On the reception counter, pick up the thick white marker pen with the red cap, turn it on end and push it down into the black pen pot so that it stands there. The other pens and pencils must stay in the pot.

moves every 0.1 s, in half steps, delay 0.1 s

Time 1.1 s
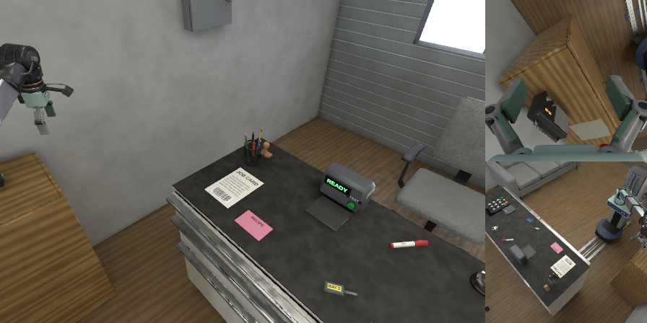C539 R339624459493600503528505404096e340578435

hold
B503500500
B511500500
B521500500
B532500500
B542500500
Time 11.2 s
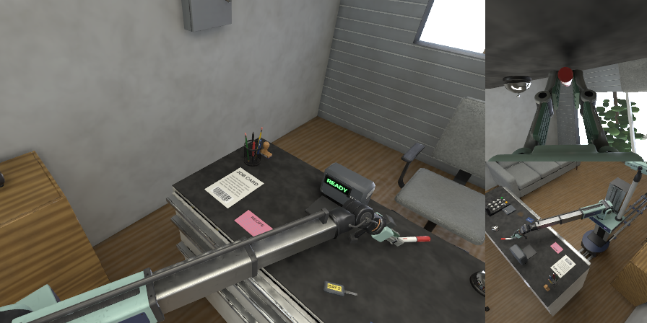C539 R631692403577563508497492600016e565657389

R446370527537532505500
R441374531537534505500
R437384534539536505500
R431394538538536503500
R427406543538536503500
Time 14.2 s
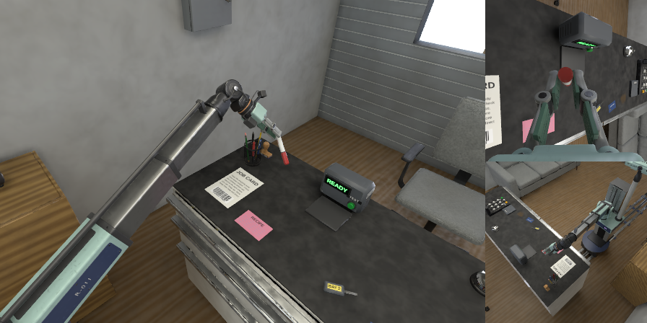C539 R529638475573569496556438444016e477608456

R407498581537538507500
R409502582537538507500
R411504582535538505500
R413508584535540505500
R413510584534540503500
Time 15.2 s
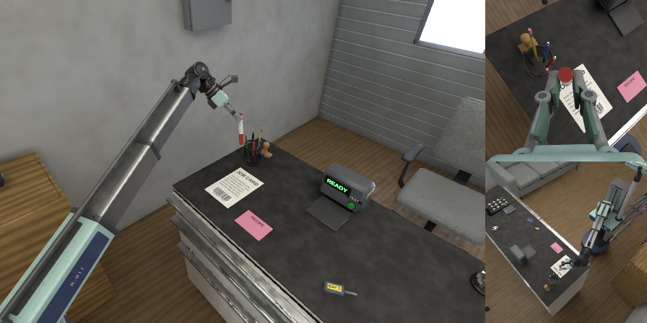C539 R495641508566575494515479403016e450606488

R427526587532540501500
R441524578526534502500
R453520562522528500500
R471514539514518501500
hold
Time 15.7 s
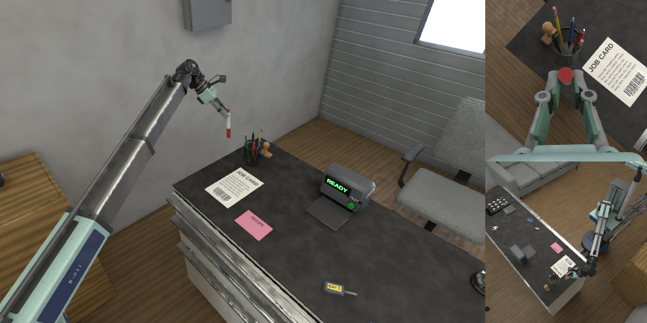C539 R483646524564576493491497400016e440609504

hold
hold
hold
R518496498
R540490494
R569484490
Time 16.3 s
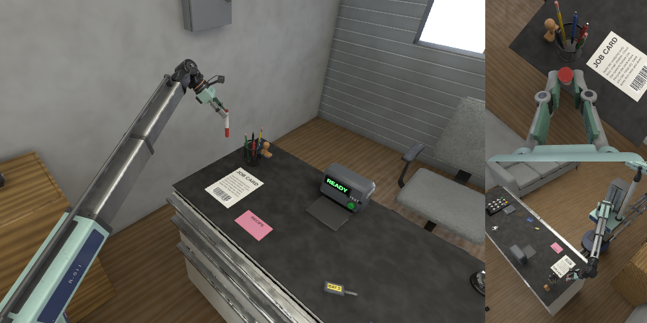C539 R482646525564577493489500401016e438610506

R589480486
R603480483
R605488483
R589516486
R564548492
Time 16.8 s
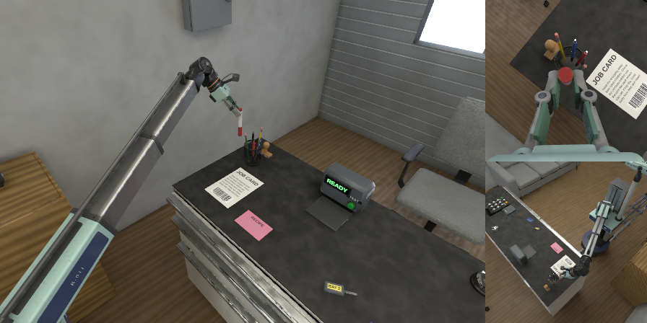C539 R500643522563577492489500401016e457607504

R536568497
R516572499
R504566500
R500562500
R498562500
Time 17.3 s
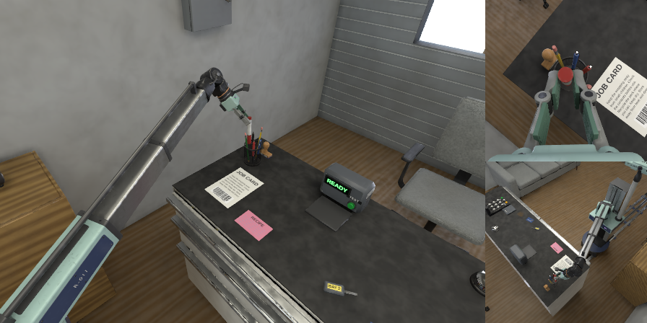C539 R506654521564577493489500401016e461616503

R498560502
R498560500
R498562500
R498560500
R498558500
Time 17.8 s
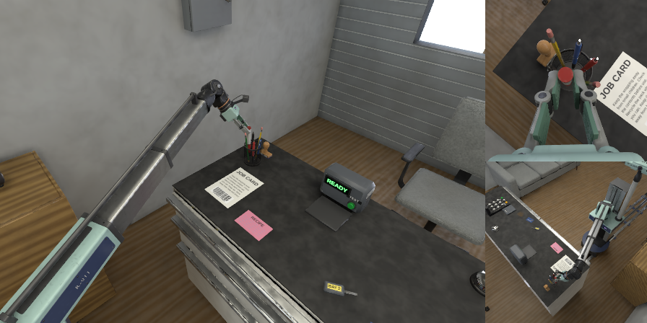C539 R506667522564577492489500401016e460630503

R500554500
R500544500
R500528500
hold
hold
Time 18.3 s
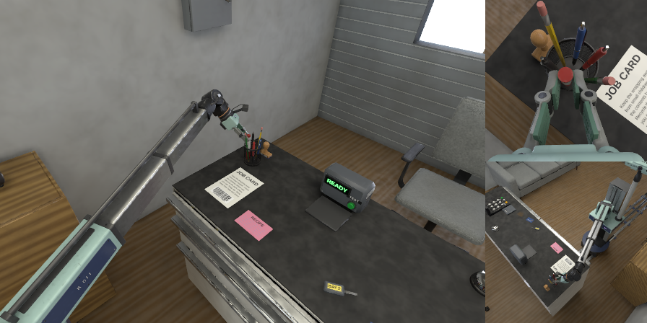C539 R506676522564577493489500401016e460636503

hold
R500504500
R500502500500500500510
R500502500500500500504
hold
hold
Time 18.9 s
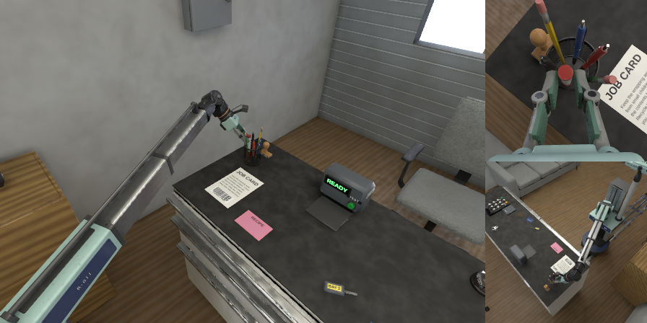C539 R506676522564577493489500401026e460637503

hold
hold
R498496500
R486484503
R468468505
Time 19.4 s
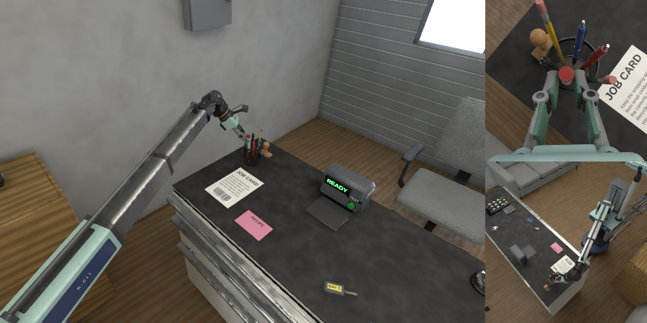C539 R506676522564577493489500401020e460637503

R446448507
R428432508500500500540
R417422509500500500540
R411420510500500500540
R407420510500500500535
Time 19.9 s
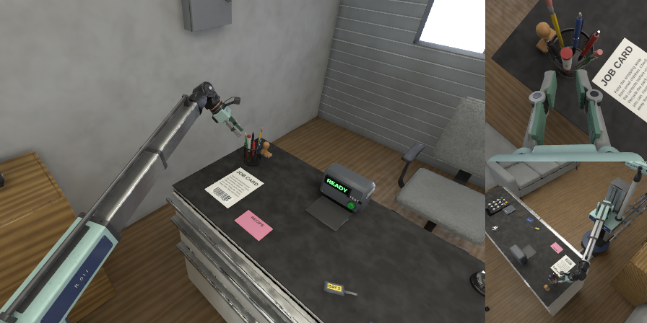C539 R496666523564577493489500401035e451628504

R408422508
R418434509
R436448506
R458468506
hold
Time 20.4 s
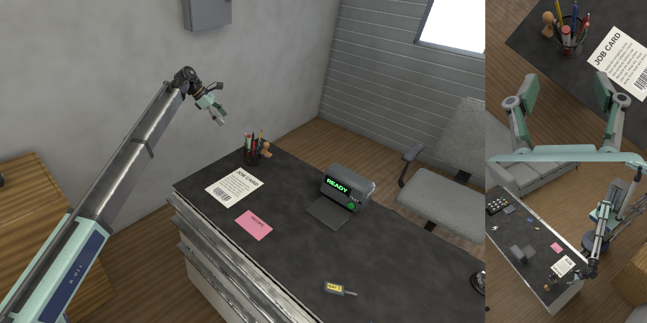C539 R479652525564576493489500401070e436615506

hold
hold
hold
hold
hold
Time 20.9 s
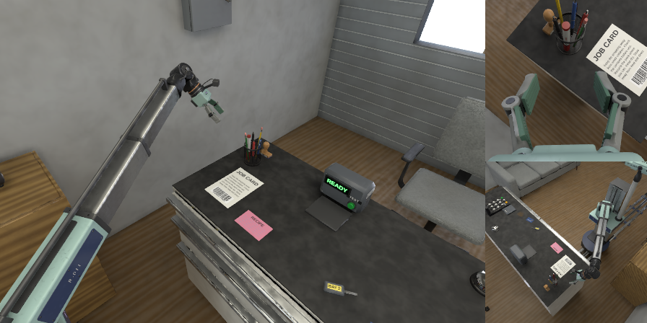C539 R476650525564577493489500401070e433613506

hold
hold
hold
hold
hold
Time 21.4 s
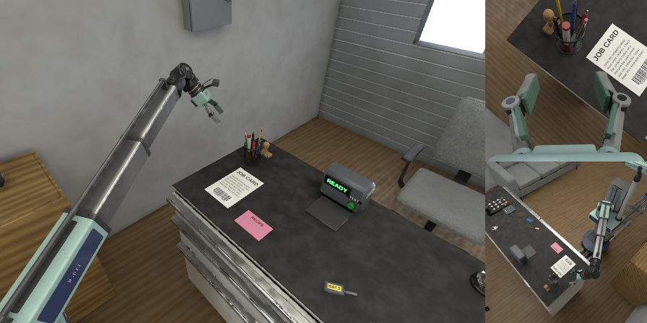C539 R476650525564577493489500401070e433613506

done
